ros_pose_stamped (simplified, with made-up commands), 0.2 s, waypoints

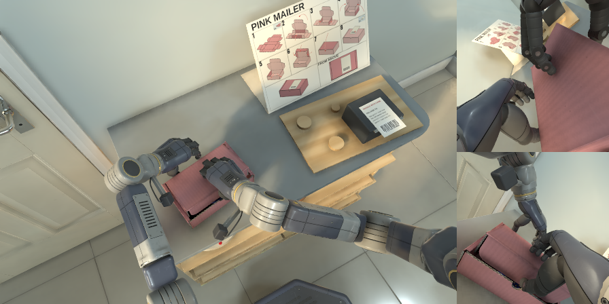R 519 68 93, 33 8 -94, 92 21 34, 53, tips 15 12 124, 21 80 126, 4 81 125, -12 75 122, -28 76 109. L 630 109 51, 16 -15 -98, -26 95 -19, 59, tips 15 -11 124, 21 -85 126, 4 -85 125, -13 -85 121, -28 -87 109. Base. Camera 189 149 915, 43 -17 -89, -46 -88 -6
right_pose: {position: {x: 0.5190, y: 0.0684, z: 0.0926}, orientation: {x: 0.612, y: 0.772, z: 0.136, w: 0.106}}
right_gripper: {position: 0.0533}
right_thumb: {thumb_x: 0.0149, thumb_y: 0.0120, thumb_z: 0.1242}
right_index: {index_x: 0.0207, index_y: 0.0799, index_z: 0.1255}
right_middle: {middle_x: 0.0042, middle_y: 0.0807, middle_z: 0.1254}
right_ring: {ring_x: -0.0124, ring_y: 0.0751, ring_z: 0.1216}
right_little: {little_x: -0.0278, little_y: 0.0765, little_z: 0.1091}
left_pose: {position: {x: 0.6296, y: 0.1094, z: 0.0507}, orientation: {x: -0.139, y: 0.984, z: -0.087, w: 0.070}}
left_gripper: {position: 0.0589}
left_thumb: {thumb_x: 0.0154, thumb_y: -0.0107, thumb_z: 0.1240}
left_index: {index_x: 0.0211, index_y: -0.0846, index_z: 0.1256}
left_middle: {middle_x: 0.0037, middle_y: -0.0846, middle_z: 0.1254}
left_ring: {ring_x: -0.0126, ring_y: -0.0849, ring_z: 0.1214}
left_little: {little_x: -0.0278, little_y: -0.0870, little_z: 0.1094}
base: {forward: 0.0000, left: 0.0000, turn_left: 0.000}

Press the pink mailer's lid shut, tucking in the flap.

right_pose: {position: {x: 0.5193, y: 0.0679, z: 0.0912}, orientation: {x: 0.613, y: 0.772, z: 0.135, w: 0.104}}
right_gripper: {position: 0.0383}
right_thumb: {thumb_x: 0.0149, thumb_y: 0.0176, thumb_z: 0.1242}
right_index: {index_x: 0.0207, index_y: 0.0768, index_z: 0.1255}
right_middle: {middle_x: 0.0042, middle_y: 0.0767, middle_z: 0.1246}
right_ring: {ring_x: -0.0123, ring_y: 0.0739, ring_z: 0.1215}
right_little: {little_x: -0.0277, little_y: 0.0763, little_z: 0.1091}
left_pose: {position: {x: 0.6295, y: 0.1096, z: 0.0507}, orientation: {x: -0.140, y: 0.984, z: -0.087, w: 0.070}}
left_gripper: {position: 0.0599}
left_thumb: {thumb_x: 0.0164, thumb_y: -0.0102, thumb_z: 0.1239}
left_index: {index_x: 0.0210, index_y: -0.0852, index_z: 0.1256}
left_middle: {middle_x: 0.0037, middle_y: -0.0838, middle_z: 0.1253}
left_ring: {ring_x: -0.0125, ring_y: -0.0850, ring_z: 0.1212}
left_little: {little_x: -0.0277, little_y: -0.0861, little_z: 0.1093}
base: {forward: 0.0000, left: 0.0001, turn_left: 0.000}
